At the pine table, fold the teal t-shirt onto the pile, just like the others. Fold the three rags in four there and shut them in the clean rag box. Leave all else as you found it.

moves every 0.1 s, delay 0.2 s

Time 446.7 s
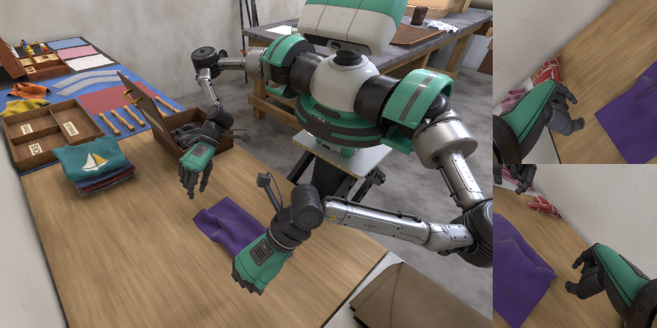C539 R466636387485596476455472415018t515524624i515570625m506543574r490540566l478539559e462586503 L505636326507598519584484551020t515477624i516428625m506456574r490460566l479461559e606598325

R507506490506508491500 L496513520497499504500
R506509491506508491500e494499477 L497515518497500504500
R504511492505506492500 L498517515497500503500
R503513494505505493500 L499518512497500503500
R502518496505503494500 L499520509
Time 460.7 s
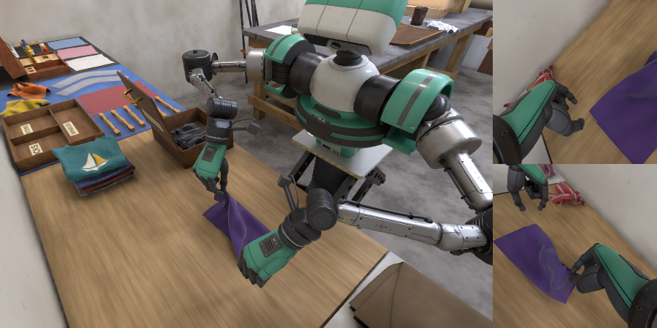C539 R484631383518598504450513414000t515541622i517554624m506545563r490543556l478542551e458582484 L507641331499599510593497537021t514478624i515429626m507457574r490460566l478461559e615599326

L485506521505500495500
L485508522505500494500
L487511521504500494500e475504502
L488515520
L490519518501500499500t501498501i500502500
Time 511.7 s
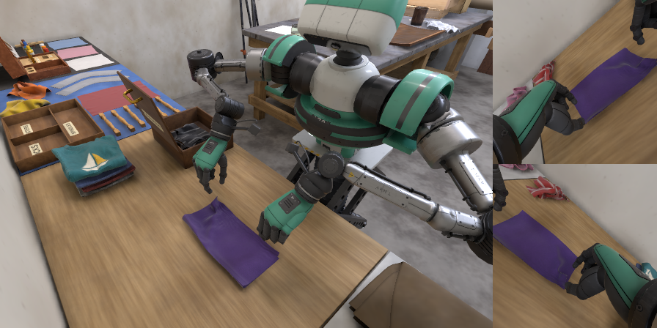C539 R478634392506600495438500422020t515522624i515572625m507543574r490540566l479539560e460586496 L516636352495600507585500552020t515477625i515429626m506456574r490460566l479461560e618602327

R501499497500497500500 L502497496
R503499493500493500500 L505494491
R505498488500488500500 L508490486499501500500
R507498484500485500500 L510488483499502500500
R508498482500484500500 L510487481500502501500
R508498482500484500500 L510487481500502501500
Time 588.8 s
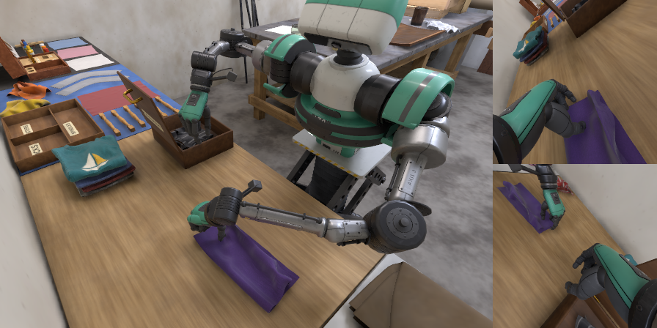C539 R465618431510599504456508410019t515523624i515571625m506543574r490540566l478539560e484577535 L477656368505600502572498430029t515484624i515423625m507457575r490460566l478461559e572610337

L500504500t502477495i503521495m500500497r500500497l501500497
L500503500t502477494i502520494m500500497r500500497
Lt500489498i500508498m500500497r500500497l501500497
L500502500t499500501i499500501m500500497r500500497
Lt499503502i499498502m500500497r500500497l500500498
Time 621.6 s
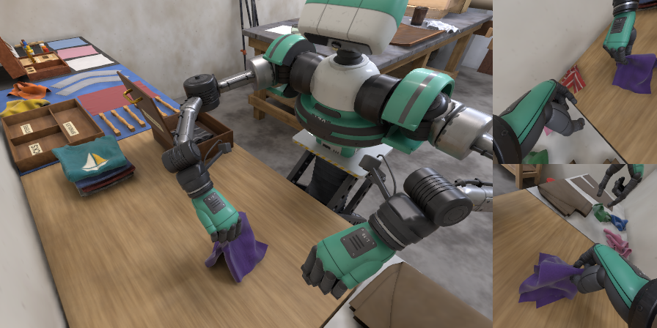C539 R491633349504600503571500430000t512542622i517555624m506545563r490543556l478542551e465589446 L534611311493600505594505533020t515478624i515428625m506457575r490460566l478461560e642581333

hold
R500498500
hold
hold
hold
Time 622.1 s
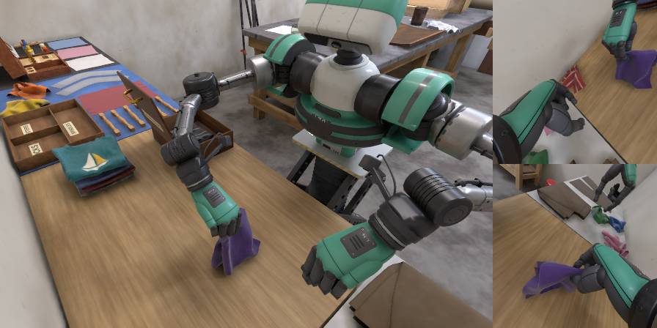C539 R491630349504600504572500430000t512542622i517555624m507545563r490543556l478542551e465587446 L534611311493600505594505533020t515478624i515428625m506457575r490460566l478461560e642581333

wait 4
R500494502
R500487505500501500500
R500479510
R500474514499502501500
R499475516
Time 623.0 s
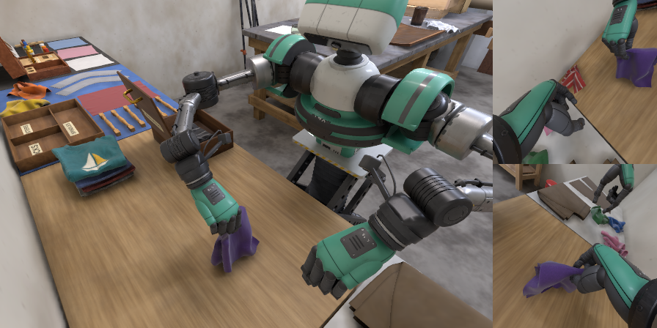C539 R491627350504600504571500430000t512542622i517555624m506545563r490543556l478542551e465586447 L534611311493600505594505533020t515478624i515428625m506457575r490460566l478461560e642581333

R498478517500502501500e493488517
R498481518e494489517
R498484520500501500500e494493519
R498486522e495495521 L500499500
R497488524500501501500
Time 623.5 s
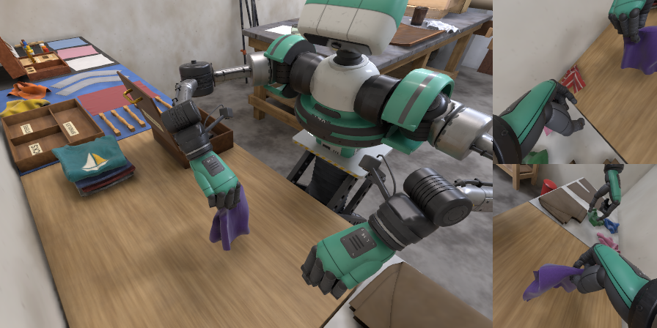C539 R490615358502600502569500428000t512542622i517555624m506545563r490543556l478542551e461581456 L534612311493600505594505533020t515478624i515428625m506457575r490460566l478461560e642581333

R496487526
R495489527
R495489528499500500500
R495490529
R495491530500501500500
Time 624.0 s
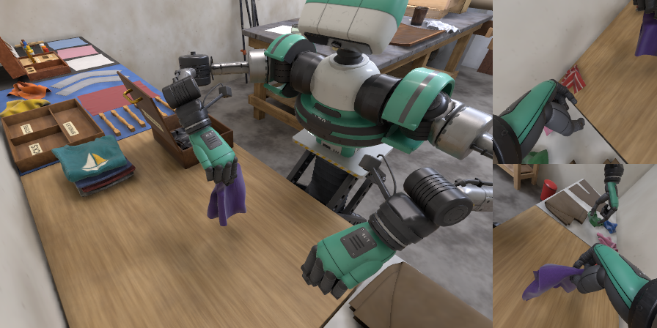C539 R488609370501600502568500427000t512542622i517555624m506545563r490543556l478542551e458579468 L534611311493600505594505533020t515478624i515428625m506457575r490460566l478461560e642581333

R495493530
R494494529500501501500
R494494528
R494495528e504496528
R494496528
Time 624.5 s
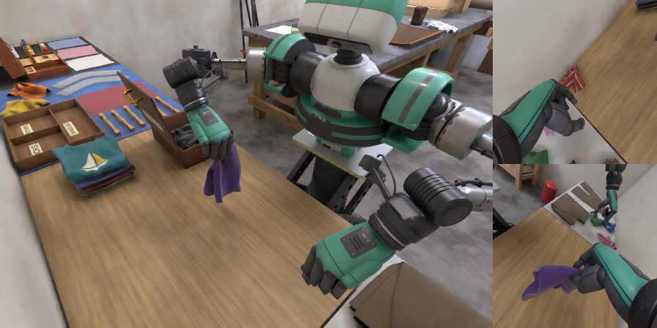C539 R484604387500600500567500426000t512542622i517555624m506545563r490543556l478542551e458579484 L534611311493600505594505533020t515478624i515428625m506457575r490460566l478461560e642581333

R494497528
R494497527
R494497527
R493497528
R493497528
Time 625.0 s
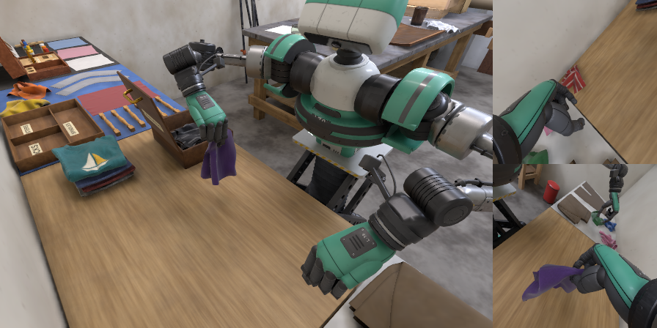C539 R480602401500600500567500425000t512542622i517555624m506545563r490543556l478542551e460578499 L534611311493600505594505533020t515478624i515428625m506457575r490460566l478461560e642581333

R493498528
R493498528
R493498527500500499500
R492498527
R492498527
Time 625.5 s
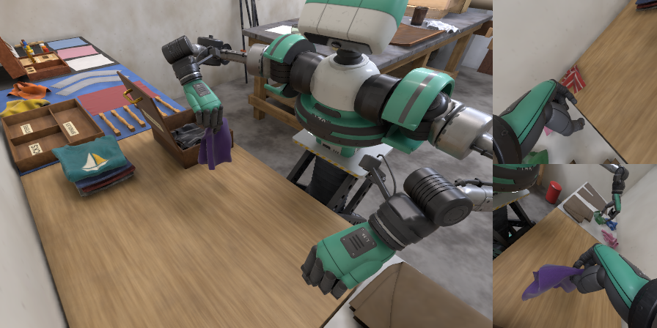C539 R475601416500600500567500425000t512542622i517555624m506545563r490543556l478542551e466578512 L534611311493600505594505533020t515478624i515428625m506457575r490460566l478461560e642581333

R494499523
R496500516
R498500508
hold
hold
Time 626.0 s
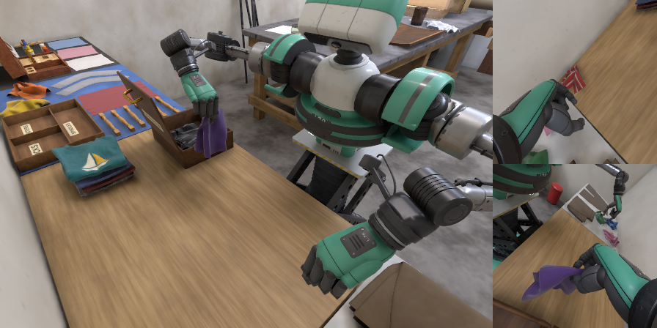C539 R471601429500600499567500425000t512542622i517555624m507545563r490543556l478542551e472577523 L534611311493600505594505533020t515478624i515429625m506457575r490460566l478461560e642581333

hold
hold
hold
hold
hold
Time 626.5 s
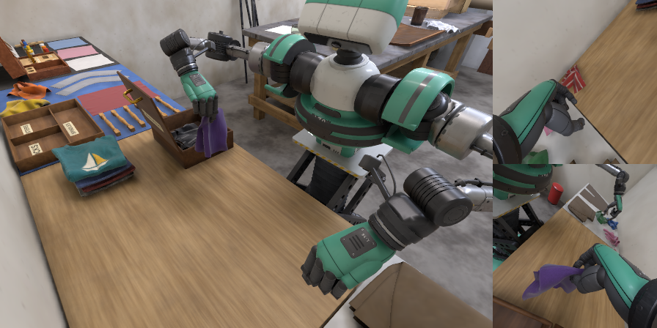C539 R471601429500600500567500425000t512542622i517555624m506545563r490543556l478542551e472577523 L534611311493600505594505533020t515478624i515428625m506457575r490460566l478461560e642581333

hold
hold
hold
hold
hold
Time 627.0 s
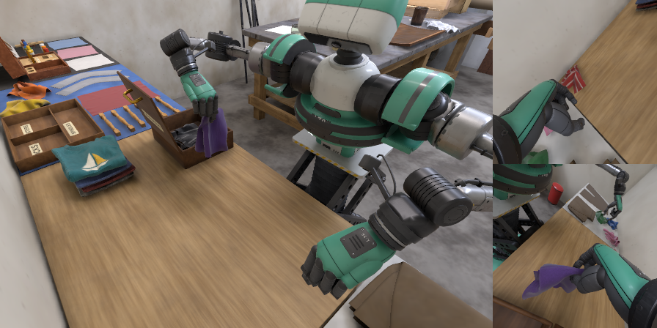C539 R471601429500600500567500425000t512542622i517555624m507545563r490543556l478542551e472577523 L534611311493600505594505533020t515478624i515428625m506457575r490460566l478461560e642581333

hold
hold
hold
hold
R498499506
R495498512499500501500
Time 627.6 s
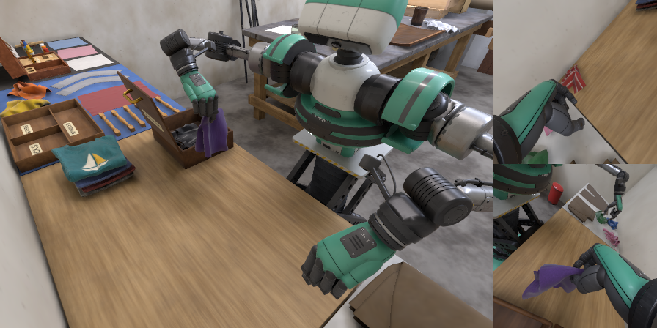C539 R471601429500600500567500425000t512542622i517555624m506545563r490543556l478542551e472577523 L534611311493600505594505533020t515478624i515428625m506457575r490460566l478461560e642581333

R492496518498500502500
R490496522498500503500
R488496525498500503500
R488496525498500503500
R488497525497500503500
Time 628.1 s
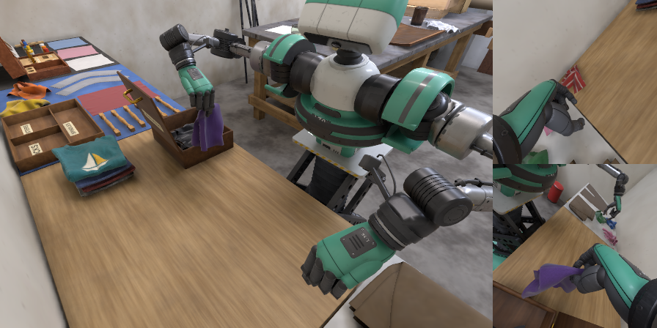C539 R467600437497600497567500425000t512542622i517555624m506545563r490543556l478542551e477576528 L534611311493600505594505533020t515478624i515429625m506457575r490460566l478461560e642581333

R489497525497500503500e517501514
R489498525498500503500
R489498524498500503500
R488498525498500503500
R489499525498500502500
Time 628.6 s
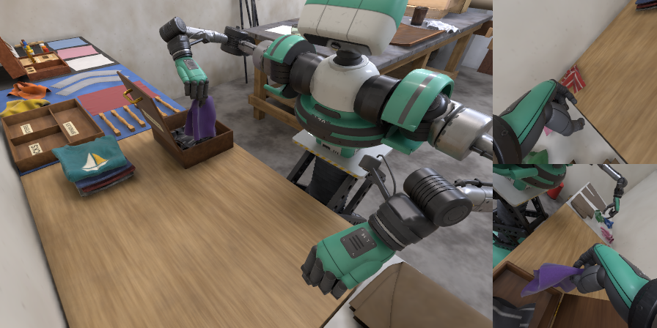C539 R460598450491599492566500425000t512542622i517555624m506545563r490543556l478542551e486576537 L534611311493600505594505533020t515478624i515429625m506457575r490460566l478461560e642581333

R489500525498500502500
R490501526498500502500
R490500526499500502500
R490500526499500503500
R489500525498500503500
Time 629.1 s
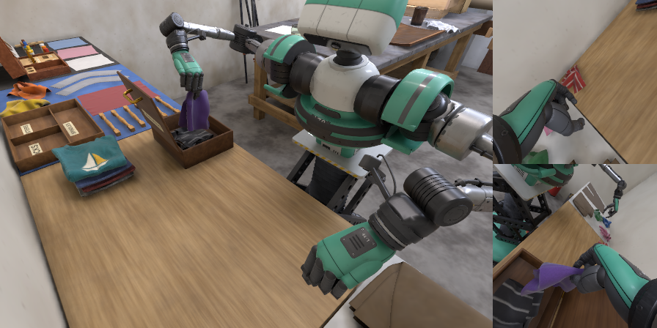C539 R453598464487598488566500425000t512542622i517555624m507545563r490543556l478542551e495575542 L534611311493600505594505533020t515478624i515428625m506457575r490460566l478461560e642581333

R489500525498500502500
R489500525498500502500
R488501524498500503500
R487502523
R486502522499500502500
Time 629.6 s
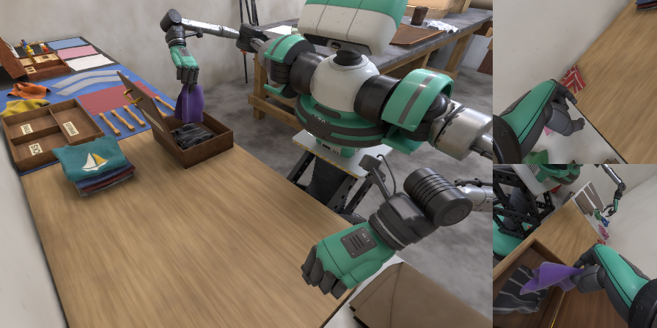C539 R447599477482597484566500425000t512542622i517555624m507545563r490543556l478542551e501575545 L534611311493600505594505533020t515478624i515428625m506457575r490460566l478461560e642581333

R486504521
R486506521499500502500e499504500
R486509521
R486511521499501502500
R486513520
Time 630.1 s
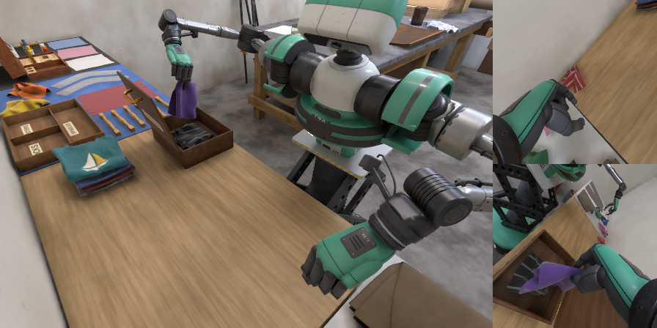C539 R439601488479596482567500425000t512542622i517555624m507545563r490543556l478542551e502576546 L534611311493600505594505533020t515478624i515429625m506457575r490460566l478461560e642581333

R486513519499500501500
R488511516499500501500
R491508512499500501500
R495504506500500501500
hold
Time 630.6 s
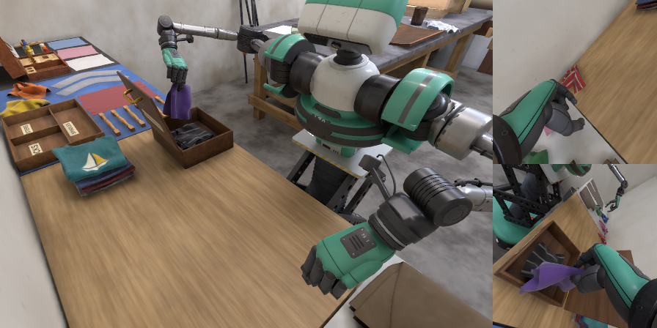C539 R431607498478595480566500425000t512542622i517555624m507545563r490543556l478542551e502576546 L534611311493600505594505533020t515478624i515428625m506457575r490460566l478461560e642581333

hold
hold
hold
hold
hold
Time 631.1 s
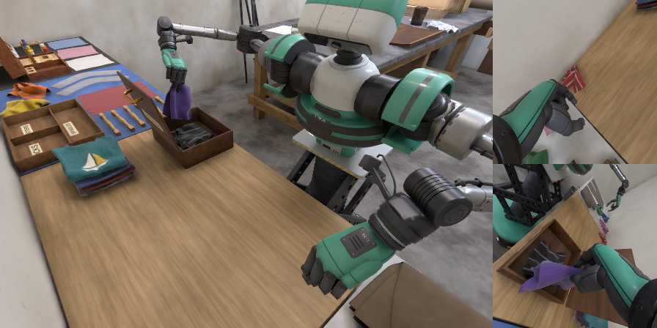C539 R430608498477595480566500425000t512542622i517555624m506545563r490543556l478542551e501576546 L534611311493600505594505533020t515478624i515428625m506457575r490460566l478461560e642581333

hold
hold
hold
hold
hold
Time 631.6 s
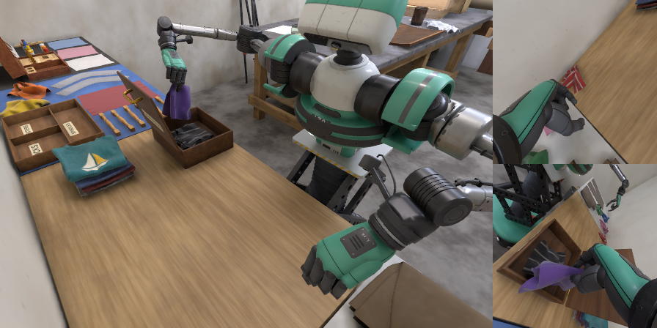C539 R430608499477595480566500425000t512542622i517555624m507545563r490543556l478542551e501576546 L534611311493600505594505533020t515478624i515429625m506457575r490460566l478461560e642581333

hold
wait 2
R501503503
R501506506
R502510508
R503513508
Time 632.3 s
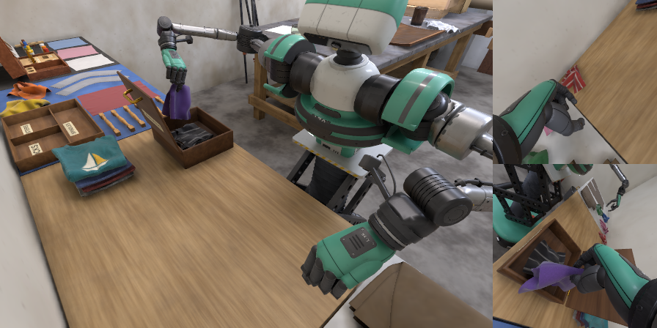C539 R430609499477595480566500425000t512542622i517555624m506545563r490543556l478542551e501576546 L534611311493600505594505533020t515478624i515429625m506457575r490460566l478461560e642581333

R504515507
R504516504
R504515500502500501500
R505513496504500501500
R505509490505500501500
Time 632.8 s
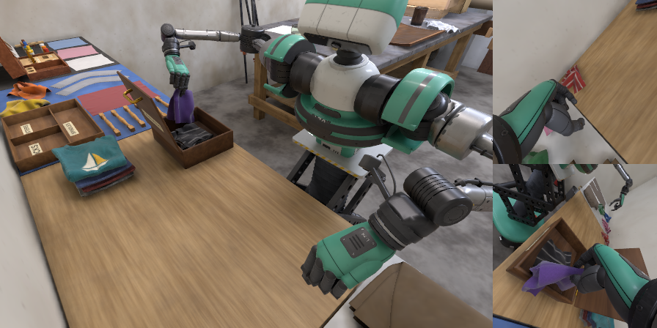C539 R432616502477595480566500425000t512542622i517555624m507545563r490543556l478542551e504576547 L534611311493600505594505533020t515478624i515429625m506457575r490460566l478461560e642581333

R504505486505500501500
R503502482504500501500
R502501480504500501500
R502502480505500501500
R502504481505500502500
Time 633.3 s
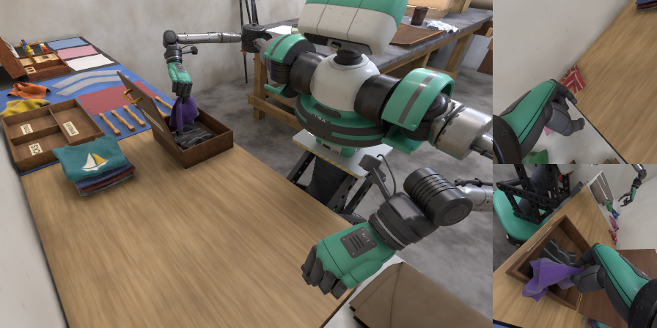C539 R434620498475596487566507425000t512542622i517555624m506545563r490543556l478542551e505576547 L534611311493600505594505533020t515478624i515428625m506457575r490460566l478461560e642581333

R502505483504500502500
R502506484504500501500
R502507484505501501500
R501508484505501501500
R502508484505500502500
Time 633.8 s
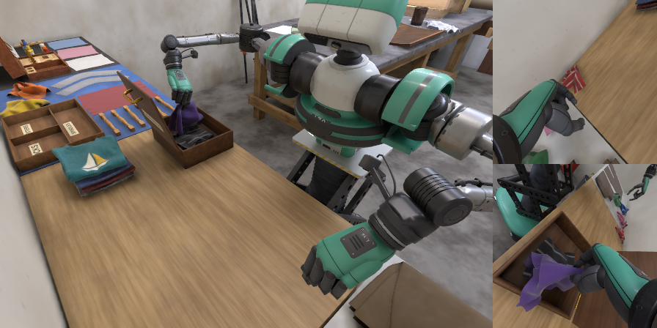C539 R435623488472596496566516426000t512542622i517555624m506545563r490543556l478542551e502575546 L534611311493600505594505533020t515478624i515429625m506457575r490460566l478461560e642581333

R502509484505500502500
R502510485505500502500
R502510486505501501500
R502510486505501501500
R503511486505500502500
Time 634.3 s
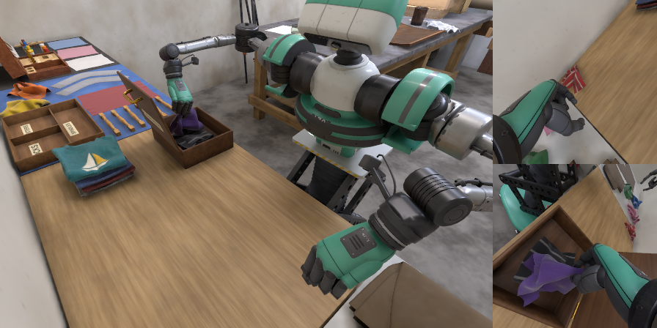C539 R436628479469595505565525428000t512542622i517555624m506545563r490543556l478542551e498574544 L534611311493600505594505533020t515478624i515429625m506457575r490460566l478461560e642581333

R504512487505500502500
R504512487504501502500
R504512488505501502500
R505512489505501502500
R506512489505500502500
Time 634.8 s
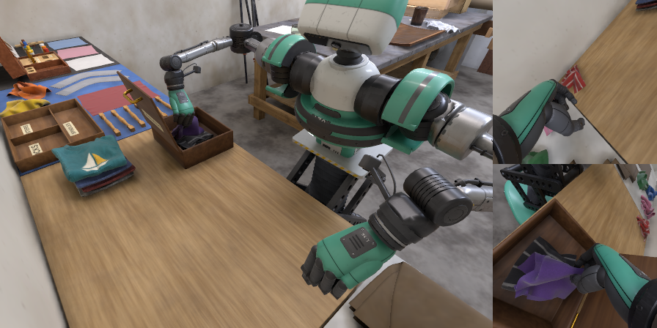C539 R438634472467593514563533429000t512542622i517555624m507545563r490543556l478542551e493574541 L534611311493600505594505533020t515478624i515429625m506457575r490460566l478461560e642581333

R506513489504500502500
R504511492504501502500
R503508495
R502504497501500501500
hold
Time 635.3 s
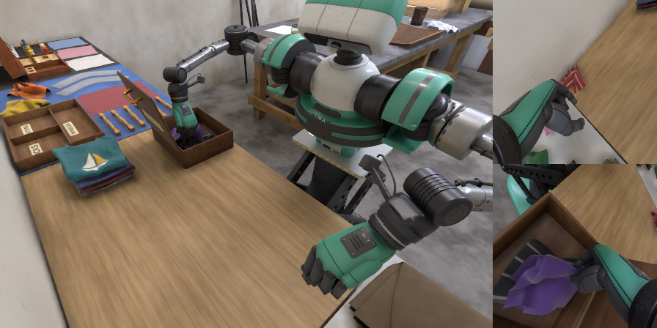C539 R440640467463590522560541432000t512542622i517555624m506545563r490543556l478542551e489575539 L534611311493600505594505533020t515478624i515429625m506457575r490460566l478461560e642581333

hold
hold
R501500500500500499500t508534481i507465479m500500501l500500501
R501501499499500499500t505518492i503480491m500498503r500498504
R502502498498500498500t503497501i499500500m500500506r500497508l501498505
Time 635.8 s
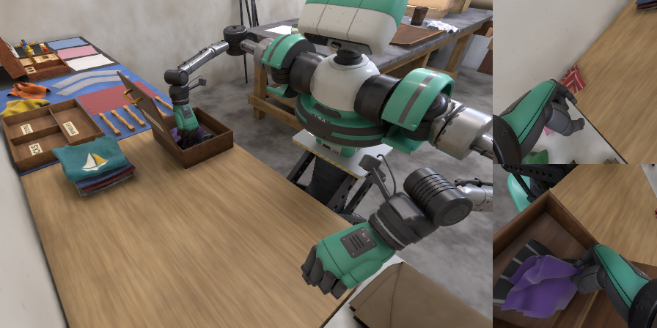C539 R441641466463590523560542432000t512542622i517555624m506545563r490543556l478542551e488575538 L534611311493600505594505533020t515478624i515429625m506457575r490460566l478461560e642581333

R502503498498500498500t502492502i498506501m500499506r500498505l501498508
R502502499497501497500t503486502i497512501m500500505r500500503l501498506
R501500501495502495500t502491501i498507501m500500502r500500502l500499504
R502499503493503492500t501492500i499507500m500500502
R503499504491505490500t500498500i500502500m500500502r500500502l500500501
